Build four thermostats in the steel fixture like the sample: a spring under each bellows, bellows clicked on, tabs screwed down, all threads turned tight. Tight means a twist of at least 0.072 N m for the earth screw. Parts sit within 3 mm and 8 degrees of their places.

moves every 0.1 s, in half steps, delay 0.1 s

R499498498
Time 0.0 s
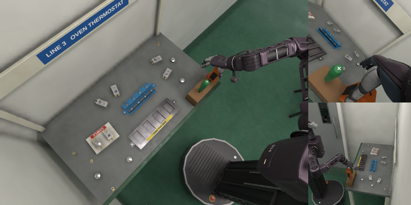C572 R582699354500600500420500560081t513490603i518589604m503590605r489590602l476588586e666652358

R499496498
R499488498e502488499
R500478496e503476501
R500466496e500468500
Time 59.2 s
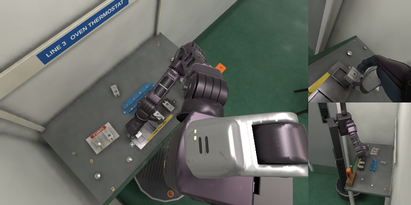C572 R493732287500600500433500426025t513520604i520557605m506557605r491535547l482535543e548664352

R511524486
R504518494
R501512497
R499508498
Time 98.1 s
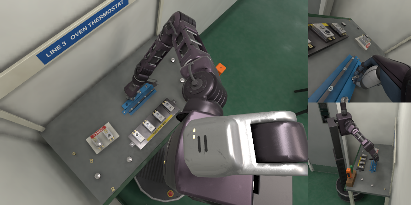C572 R489740335499600500430499428005t513529605i520547606m505546606r492534552l482533547e534639366

R536464430
R546472410
R553476397
R554482395e511520495
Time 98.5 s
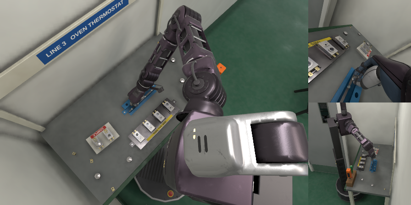C572 R495733323499600500430500429005t512529605i520546606m505546606r491534550l482533546e538635367

R550490401e500530491
R542500416e496538486
R528512442499500498500e496536486
R515518466e497530488
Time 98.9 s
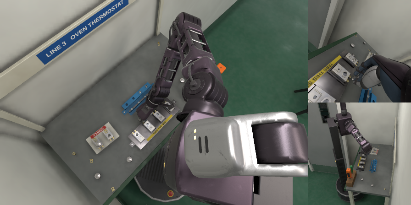C572 R505730303499600500430500429005t512529605i520546606m505546606r491534550l482533546e539641365

R506518484
R502514495
R501510497
hold
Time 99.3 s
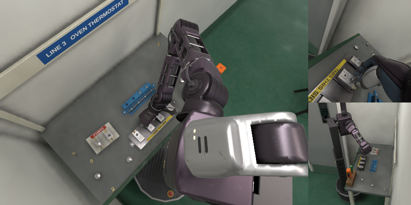C572 R508734299500600500430500429005t512529605i520546606m505546606r491534550l482533546e538646363

R499502498
hold
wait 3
R497506499504500498500
R498510501506498495500
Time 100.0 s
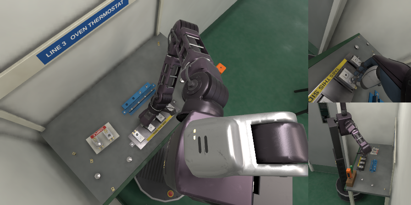C572 R508735299500600500430500429005t512529605i520546606m505546606r491534550l482533546e538646363

R498514501
R498514501
R499512498
R499508498
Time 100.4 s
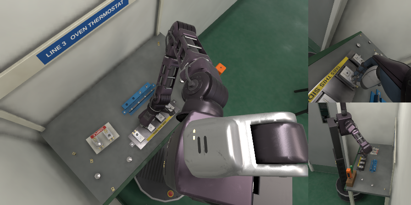C572 R507737299502600502431503428005t512529605i520546606m505546606r491534550l482533546e536647362

hold
hold
hold
Rt500504499i499498499m500498499
Rt501500500i500499500m500499500
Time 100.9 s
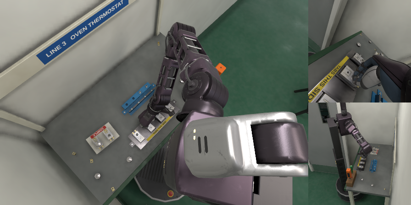C572 R507738299502600502431503428005t512529605i520546606m505546606r491534550l482533546e536648362

Rt500498500i500502500m500502500
Rt500496500i500504500m500505500
Rt500490499i500512499m500513499r500500501l500500501
Ri500512499m500512499r500500502l500500502
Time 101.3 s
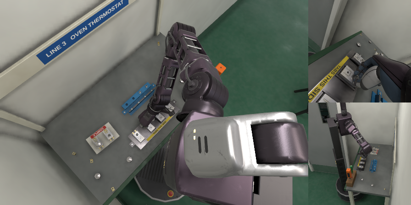C572 R507738299502600502431503428011t513526605i520549606m505549606r491534550l482533546e536648362

Rt500495500i500508500m500508500r500500503l500500503
Rm500502500l500500503
R499490498t500501500r500500502
R500476500r500500502
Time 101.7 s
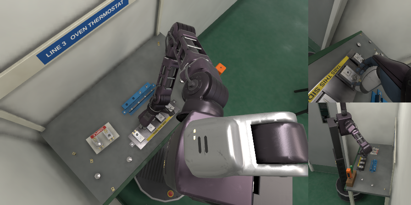C572 R507738299502600502431503428028t513519605i520559605m505559605r491534553l482533549e536648362

R496466515l501500501
R489466538
R482474566500498500500
R479484587498494501500
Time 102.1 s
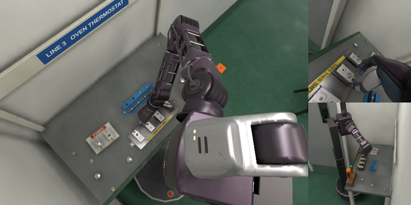C572 R506732304502600502431503428027t513520604i520559606m505559605r491534555l482533550e538642365

R475496602498494501500
R472502617499494503500
R470510618499494503500
R472516609498494501500
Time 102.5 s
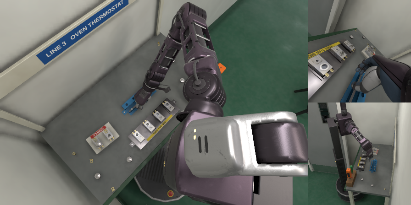C572 R501731326501600501434501425027t513520604i520559606m505559605r491534555l482533550e541632368

R478520588498494501500
R483522563
R492522535
R496518515
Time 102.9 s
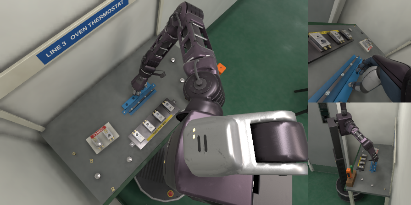C572 R497735343500600500436500423027t513520604i520559606m505559605r491534555l482533550e538632368

R498514505
R500508500
R499504498
hold
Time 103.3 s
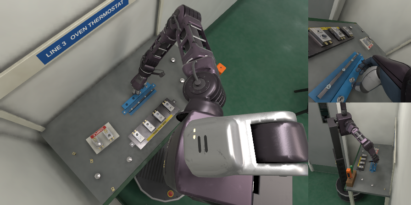C572 R497738345500600500436500423027t513520604i520559606m505559605r491534555l482533550e537634367

hold
hold
hold
R500500500
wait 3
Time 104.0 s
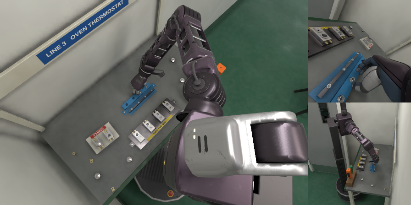C572 R497738345500600500436500423027t513520604i520559606m505559605r491534555l482533550e537634367

R501512497
R502524499500498500500
R500524500
R498518501
R499510498
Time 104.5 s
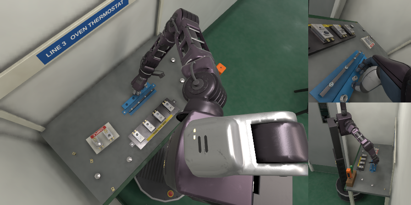C572 R497742345500600500437500422027t513520604i520559606m505559605r491534555l482533550e536638366

R500506496
R499504498
hold
hold
